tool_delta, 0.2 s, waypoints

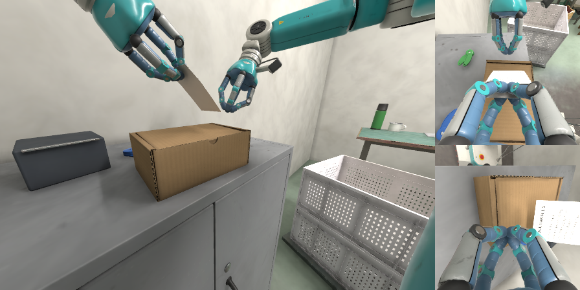R 29 18 387, -42 82 -39, -91 -38 17, 5, tips 0 -10 121, 6 0 123, 0 8 122, -7 0 122. L -72 -49 300, 59 62 52, 79 -56 -24, 2, tips 0 7 121, 8 0 121, 0 -8 120, -8 0 121. Base. Head -40 17. Camera 1052, 0 30 95, 100 0 0

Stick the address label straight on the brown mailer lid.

R500500500501500499495t500500500i496500498m500496498r503500499 L491493512499500501498t500496498i496500498m500502499r503500498 B500500500
